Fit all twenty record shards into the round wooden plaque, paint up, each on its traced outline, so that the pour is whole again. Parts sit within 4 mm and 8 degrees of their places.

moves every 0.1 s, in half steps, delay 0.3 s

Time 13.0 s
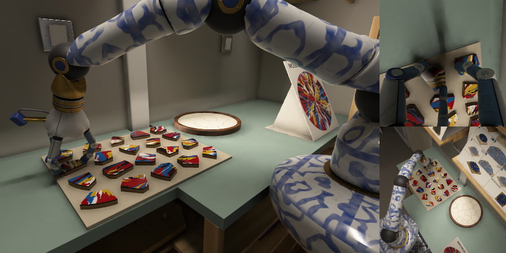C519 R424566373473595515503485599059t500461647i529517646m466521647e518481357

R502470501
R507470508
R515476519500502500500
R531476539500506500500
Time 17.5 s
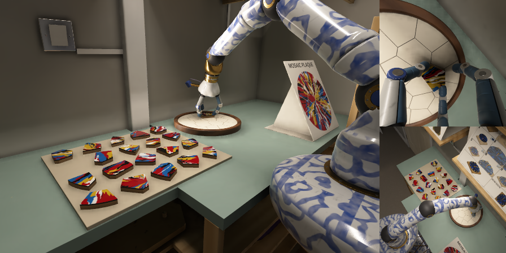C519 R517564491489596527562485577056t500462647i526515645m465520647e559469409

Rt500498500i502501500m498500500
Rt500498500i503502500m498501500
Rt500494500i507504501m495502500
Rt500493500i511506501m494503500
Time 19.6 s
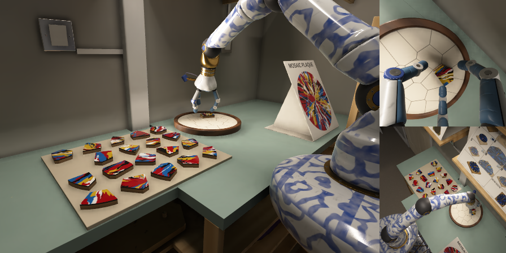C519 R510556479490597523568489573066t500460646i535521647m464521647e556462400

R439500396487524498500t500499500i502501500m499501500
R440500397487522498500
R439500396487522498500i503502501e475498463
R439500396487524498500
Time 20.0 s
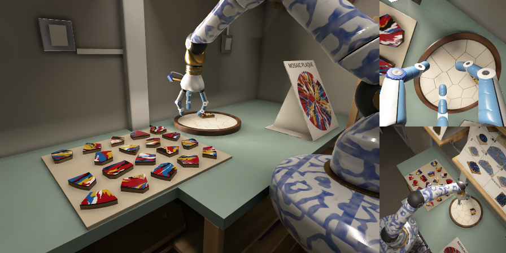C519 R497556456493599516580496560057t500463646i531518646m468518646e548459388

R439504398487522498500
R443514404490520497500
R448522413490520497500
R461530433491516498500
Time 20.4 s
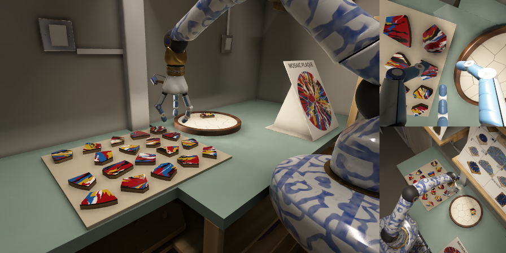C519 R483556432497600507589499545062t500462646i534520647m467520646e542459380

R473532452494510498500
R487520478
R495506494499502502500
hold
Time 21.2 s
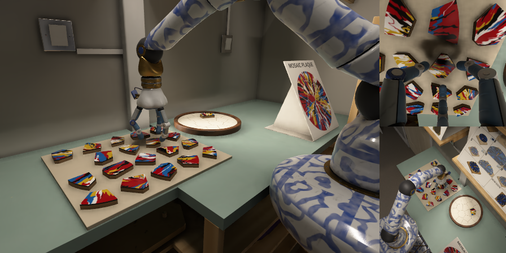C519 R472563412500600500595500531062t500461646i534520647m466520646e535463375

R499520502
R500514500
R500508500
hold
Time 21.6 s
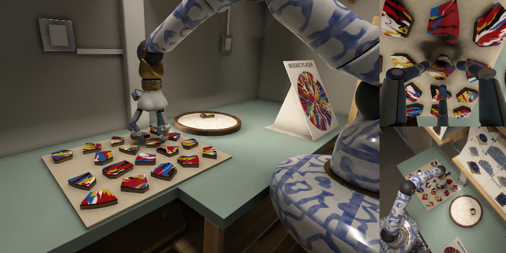C519 R472566413500600500595500531062t500461646i534520647m466520646e534465376

hold
hold
Rt500505500i495497500m504498500
hold
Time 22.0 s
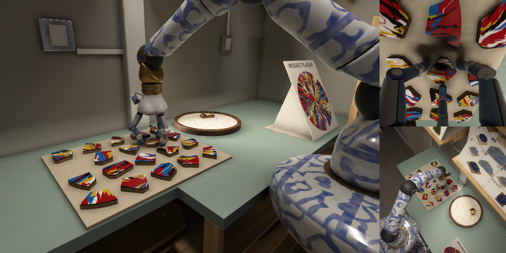C519 R472568413500600500595500531062t500461646i534520647m466520646e533465376

Rm504498500
Rt500504500i495497500m504497500
Rt500504500i495497500
Rt500504500i498499500m504497500
Rt500502499i497498498m503498499
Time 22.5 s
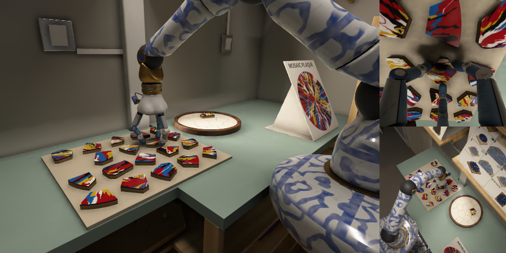C519 R472568413500600500595500531050t500467646i529517647m471517646e533465376

Rt500505498i492495497m507496498
hold
hold
R502490501i493496498
R502476501
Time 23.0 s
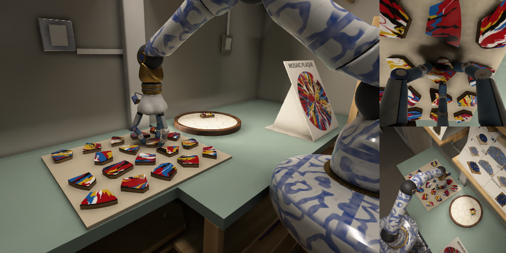C519 R472567413500600500595500531048t500468646i528516646m472516646e533465376

R502470504500498500500
R504476511498492499500
R512480527498478499500
R523480545500462500500
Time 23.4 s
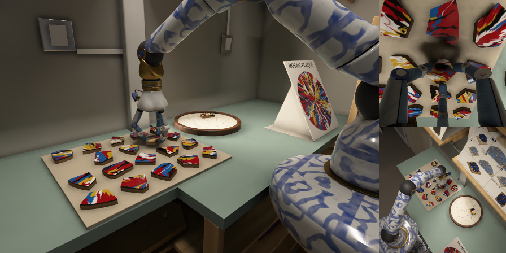C519 R472563413500600500595500532048t500468646i528516646m472516646e535463375

R531480561500446500500
R538484576500434500500
R540492583500428500500
R540496586500428500500
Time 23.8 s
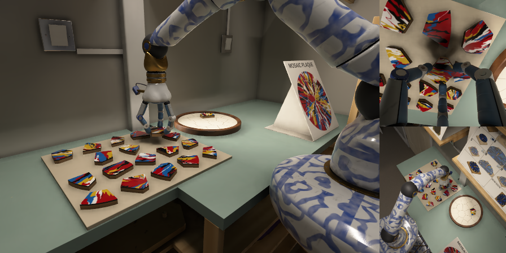C519 R477559423500600500582500557048t500468646i528516646m472516646e539463381

R542498584500428500500
R542500584500426500500
R542500584500426500500
R542500584502426501500
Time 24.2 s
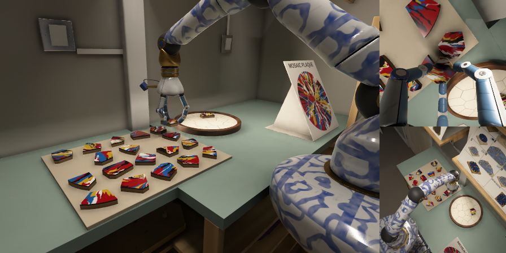C519 R486558442500600500540500592048t500468646i528516646m472516646e544465393

R542500584502426501500
R540502586500426500500
R538504582500430500500
R536506578502434501500
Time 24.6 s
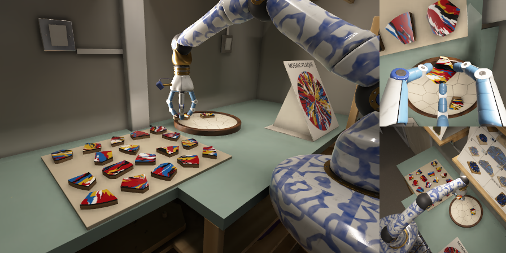C519 R495558461500600500483500599048t500468646i528516646m472516646e550472405

R532508564502444501500
R524510548500458500500
R514506528501474498500
R504502511
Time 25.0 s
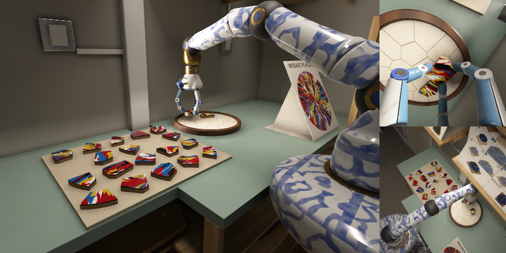C519 R503559477499600499438500578048t500468646i528516646m472516646e554483415

hold
R500500500
hold
R500502500
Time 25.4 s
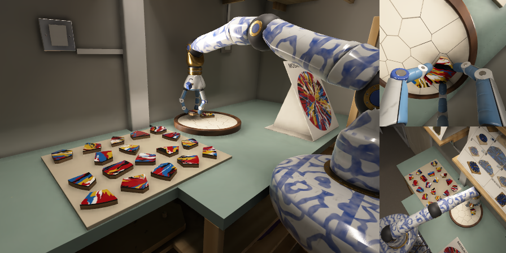C519 R505560481500600500429500571048t500468646i528516646m472516646e554487417

R501508498503498500500
R500512497503496500500
R498512499i493497498m508497497
R500510500
R502504501
R502504501
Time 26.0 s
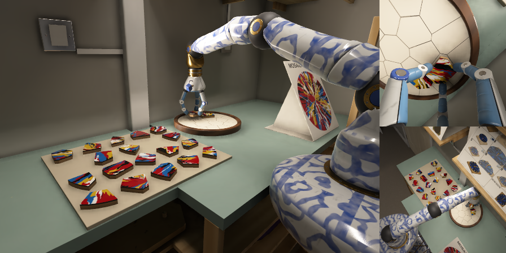C519 R505562481500600501428499570048t500468646i528516646m472516646e554487417

R502512501
R500514500
hold
hold
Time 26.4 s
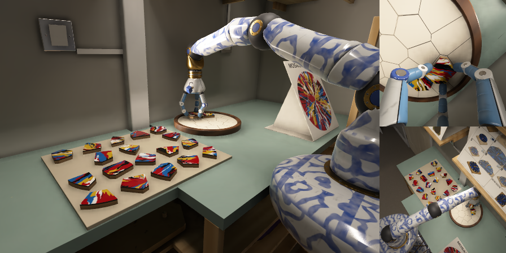C519 R505564481500600501428499570048t500468646i528516646m472517646e554487417

Rt500503500i495498499m505497499
Rt500501500i498499500m502499500
Rt500499500i501500500m499500500
Ri501501500m499501500
Rt500498500i502501500m499501500
Rt500497500i502501500m498501500
Ri502501500m498501500
Rt500498500i502501500
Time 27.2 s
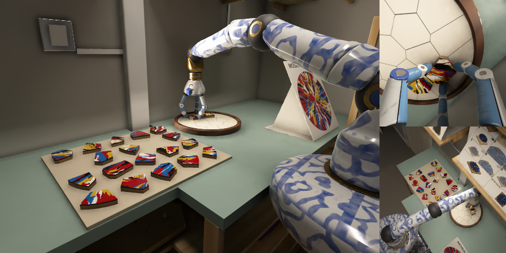C519 R505565481500600501428499570053t500466646i530517647m470518646e554487417

Rt500498500
Ri501501500m499500500
R500496500
R500484500
R500474500
R501480498
hold
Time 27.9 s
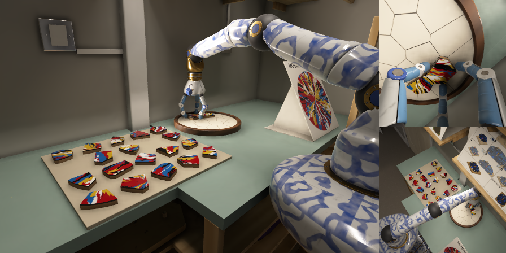C519 R505565481500600501428499570058t500463646i532519647m468518646e554487417

hold
hold
R500488477501494496500t500496500i504502500m496502500
R499476452500488490500
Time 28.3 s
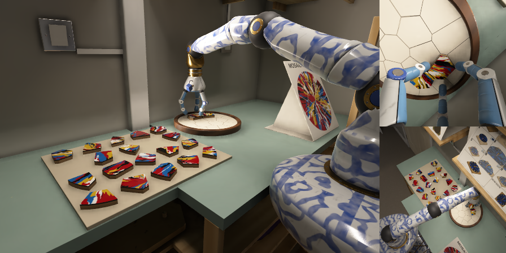C519 R505561481500600501428499570058t500463646i532519647m468518646e554486416

R496474422499482484500e501440463
R497482402499476482500
R496488389497474480500
R495494384495472476500
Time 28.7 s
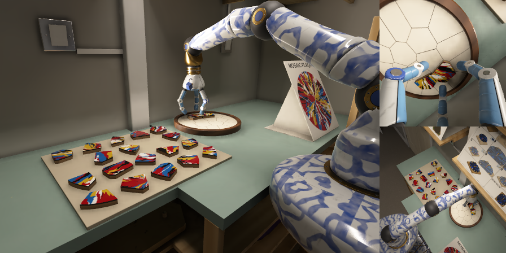C519 R505558471507600502423504563065t500459646i535520647m465520646e554477411

R495498384495472476500
R495500381493472477500
R496500379490472477500
R495500381490472477500
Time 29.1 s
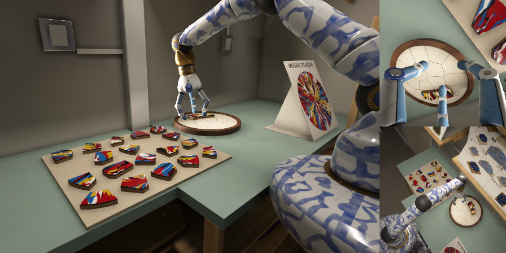C519 R504556446522598504413518546066t500459646i536521647m464520646e552464399

R495500381490474477500
R495500381488474476500
R494502382488474476500
R495504384488476476500
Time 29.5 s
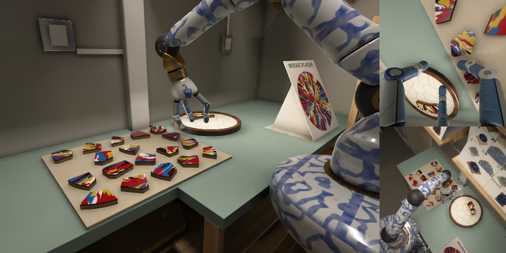C519 R504556419537593504410535525066t500459646i536521647m464520646e548459388

R497510388487476478500
R496516399486480479500
R496520422488486483500
R498520446491490488500
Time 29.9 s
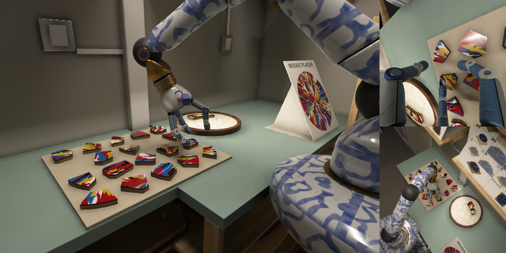C519 R504557394552586506414551504066t500459646i536521647m464520646e541460380

R501512473
hold
hold
hold
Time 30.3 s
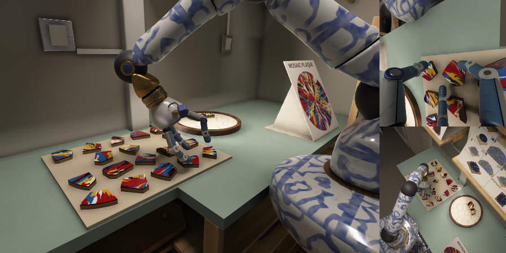C519 R504561381559581505419559494066t500459646i536521647m464520646e535464377

hold
hold
R499510502
R498520503
R499520502
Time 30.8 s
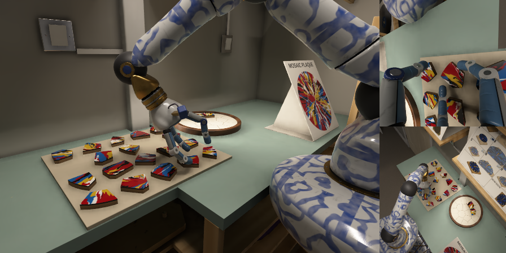C519 R504561381559581505419559494066t500459646i536521647m464520646e535464377

R500514500499500502500
hold
hold
hold
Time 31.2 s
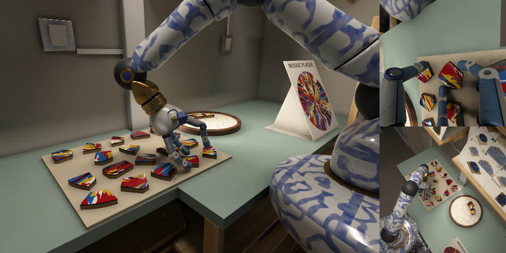C519 R504565382558581504419559494066t500459646i536521647m464520646e534466378

R502502501t500505500i495497500m505498500
R502504501t500511500i490494500m510495500
R500502500t500512500i489494500m510494500
Rt500507500i493496500m506496500
Rt500499499i496499498m503499498
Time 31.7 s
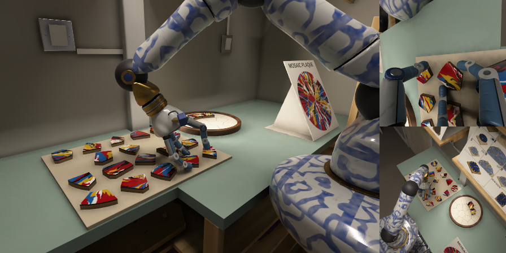C519 R504565382558581504419558494057t500464646i532518647m468519646e534466378

Rt500499499i494498497m506498498
Rm506498498
hold
hold
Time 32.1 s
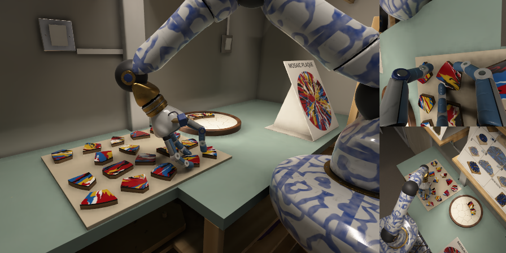C519 R504565382558581504419558494049t500469646i529515646m470516646e534466378

R500496500
R500484500
R502472501
R503472510500496500500
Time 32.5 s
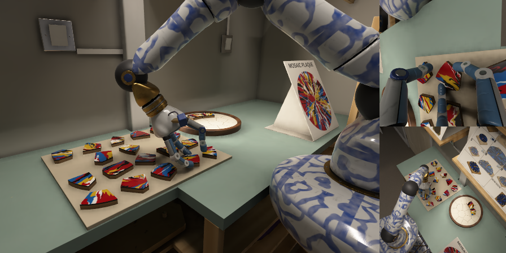C519 R504565382558581504419558494048t500469645i529515646m470515646e534466378

R500478523500488500500
R501480546501478498500
R504478568501466498500
R507482590500456500500
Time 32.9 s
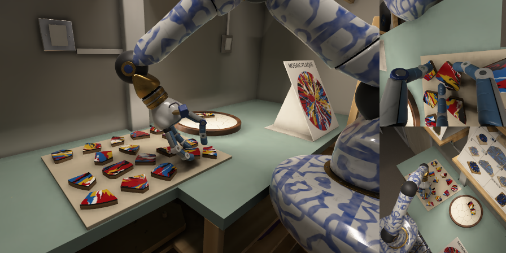C519 R504560384558581507419558490048t500469645i529515646m470515646e536464378

R507488606500450500500
R507494610500446500500e526490525
R507498610503444500500e531488526
R508500609503446500500
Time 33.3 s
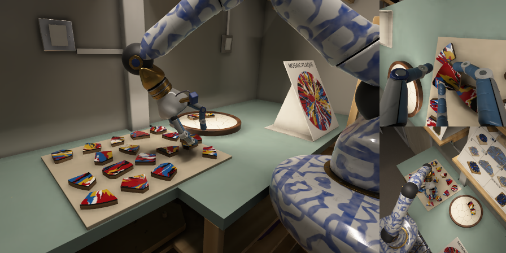C519 R505556404553581524426558466048t500469645i529515646m470515646e540461381

R508500609502446501500
R507500613502444501500
R508498612502444501500
R509498610502446501500
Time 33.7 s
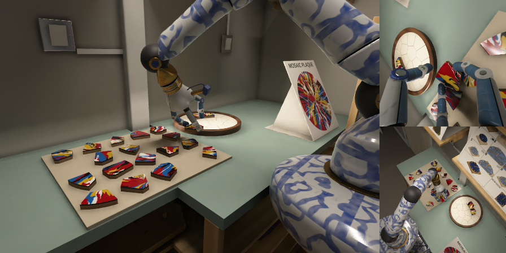C519 R505556429539581543446558439048t500469645i529515646m470515646e547459387

R508500612502446501500
R508500612502444501500
R509500614502444501500
R510500613500444503500
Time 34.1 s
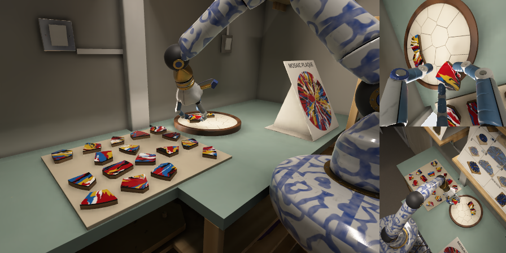C519 R506556454519581555475558423048t500469645i529515646m470515646e555457393

R510500613500444503500
R509504607500448503500
R506506598500454503500
R506508578502464501500
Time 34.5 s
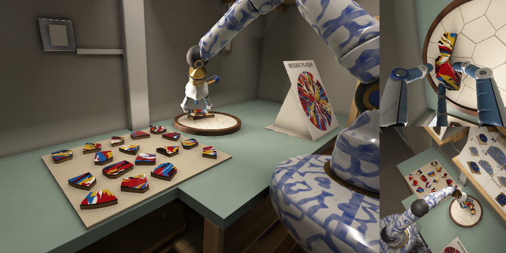C519 R507556480494582557509558419048t500469645i529515646m470515646e566460403

R505508554503474502500
R502504527502486504500
R501502508
hold
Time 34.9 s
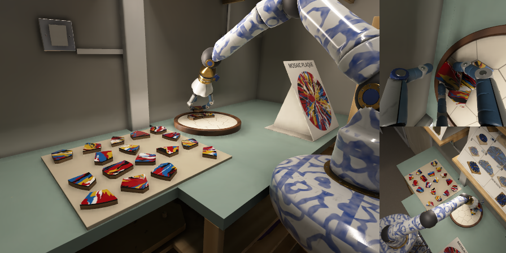C519 R508558497479582554531558424048t500469645i529515646m470515646e575468414

R500500500
hold
R501504498498498499500
R502510497497498498500
R504512498497498498500
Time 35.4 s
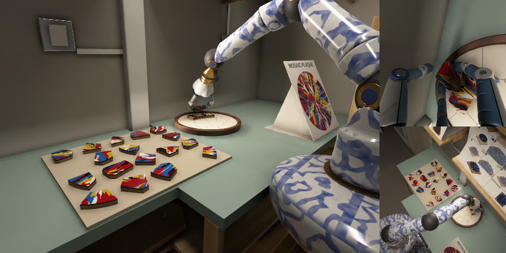C519 R508558498477581554531558425048t500469645i529515646m470515646e576469415

R503514500
R500510497
hold
R500504497
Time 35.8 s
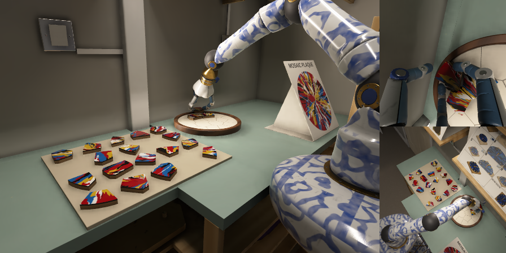C519 R509560497477582552533557425048t500469645i529515646m470515646e577470416

R501512498
R500512500
hold
hold
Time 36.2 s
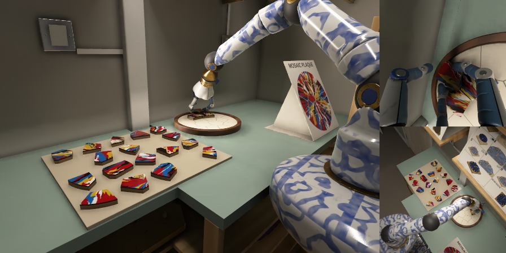C519 R509562497477583552533557425048t500469645i529515646m470515646e576470416

hold
Ri495499499m505499499
Rt500497501i499502500m502501500
Rt500493501i504504500m498504500
Rt500491501i505505500m496505500
Ri505504500m496504500
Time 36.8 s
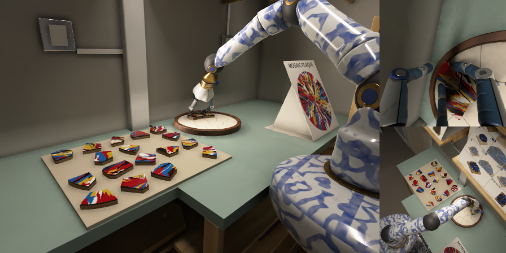C519 R509563497477583552533557425048t500469645i529515646m470515646e576471417

Rt500497500
Ri501501500
hold
R500492500
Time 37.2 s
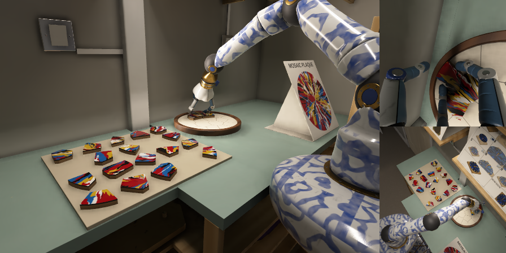C519 R509563497477582552533557425062t500461647i534519646m467519646e576471417

R500478500
R500476500
R501488498
R500496500
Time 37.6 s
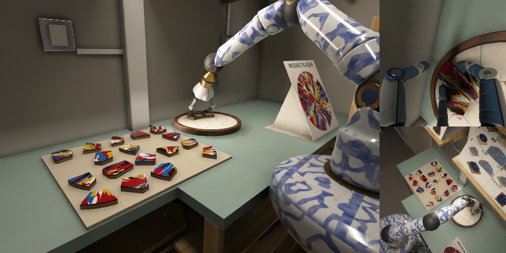C519 R508561497477582552533557425063t500460646i535520646m466520646e576470416

hold
hold
R499490479494512505500t500499500i501500500
R496482452484526511500e503474482
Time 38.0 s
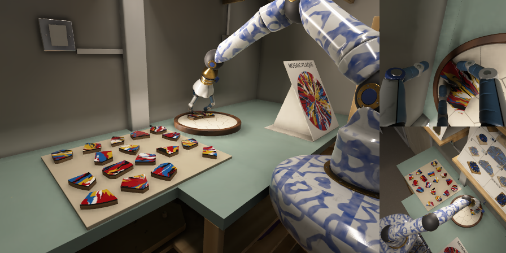C519 R508559497477582552533557425063t500460646i535520646m466520646e577469416

R492478424478540516500e501466473
R493482404470552520500e495460464
R488488390465560519500
R487496385465566519500
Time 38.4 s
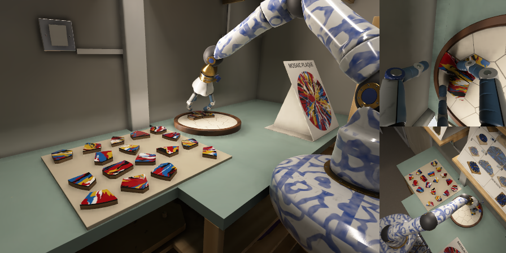C519 R508556487480586547514550415064t500460646i535520646m466520646e577464412

R488500383465570516500
R488498383465570513500
R488498383467570510500
R488500383468570509500
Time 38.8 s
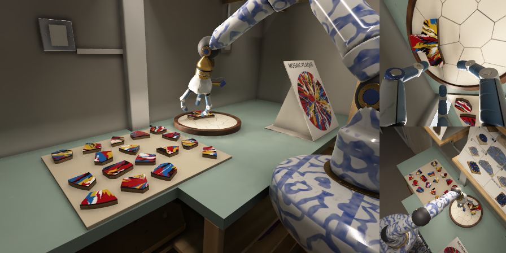C519 R506555462486593533464527411064t500460646i535520646m466520646e574455402

R488502383471572505500
R490504384472572501500
R488514390473568499500
R489526402477562497500
